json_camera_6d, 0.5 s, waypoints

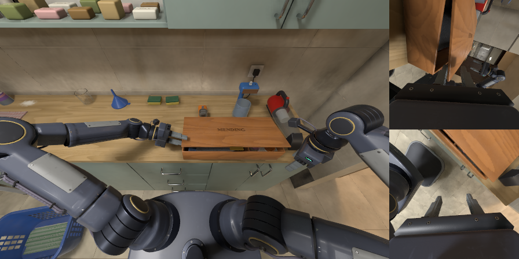R 363 117 476, 0 60 80, 70 -57 43, 60. L -53 51 606, 94 26 23, 34 -70 -63, 32. Base. Head 0 53. Camera 652, 0 -61 -80
{"right": {"position": [0.363, 0.117, 0.476], "rotation": [-0.711, -0.561, 0.424, 0.703, -0.565, 0.431], "gripper": 0.060}, "left": {"position": [-0.053, 0.051, 0.606], "rotation": [0.001, -0.667, 0.745, 0.342, -0.700, -0.627], "gripper": 0.032}, "base": [0.000, 0.000, 0.000], "head": [0.001, 0.919]}

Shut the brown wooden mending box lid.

{"right": {"position": [0.363, 0.117, 0.476], "rotation": [-0.711, -0.562, 0.423, 0.703, -0.565, 0.431], "gripper": 0.060}, "left": {"position": [-0.051, 0.058, 0.611], "rotation": [-0.005, -0.715, 0.699, 0.483, -0.614, -0.624], "gripper": 0.036}, "base": [0.000, 0.000, 0.000], "head": [0.002, 0.919]}
